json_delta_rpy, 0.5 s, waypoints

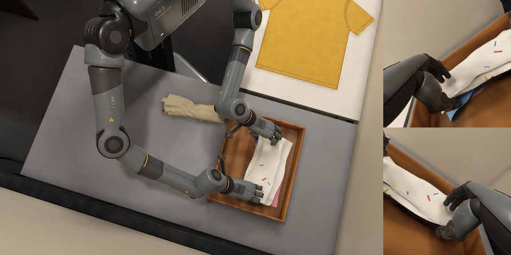R 681 -191 50, 25 19 -95, 87 39 31, 49, tips 17 14 123, 27 80 124, 6 79 124, -16 80 121. L 599 -5 51, 32 7 -94, -86 -40 -32, 49, tips 17 -14 124, 27 -80 125, 6 -80 125, -16 -80 121. Base. Camera 522 -340 1165, -14 14 -98, 71 70 0

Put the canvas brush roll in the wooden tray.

{"right": {"position": {"x": -4.7, "y": -3.5, "z": 0.1}, "rotation": {"roll": -2.7, "pitch": 5.2, "yaw": -0.3}, "grip": 0.52, "thumb": {"thumb_x": -0.3, "thumb_y": -1.2, "thumb_z": -0.5}, "index": {"index_x": -0.5, "index_y": 0.5, "index_z": -0.1}, "middle": {"middle_x": 0.0, "middle_y": -0.2, "middle_z": -0.3}, "ring": {"ring_x": -0.3, "ring_y": 0.6, "ring_z": 0.0}}, "left": {"position": {"x": -6.0, "y": -2.5, "z": -0.9}, "rotation": {"roll": -2.4, "pitch": 5.7, "yaw": -0.1}, "grip": 0.53, "thumb": {"thumb_x": 0.0, "thumb_y": 0.2, "thumb_z": 0.2}, "index": {"index_x": 0.0, "index_y": -0.3, "index_z": 0.3}, "middle": {"middle_x": 0.0, "middle_y": -0.7, "middle_z": -0.1}, "ring": {"ring_x": 0.4, "ring_y": -0.5, "ring_z": -0.3}}, "base": {"forward": 0.1, "left": 0.0, "turn_left": 0.0}}
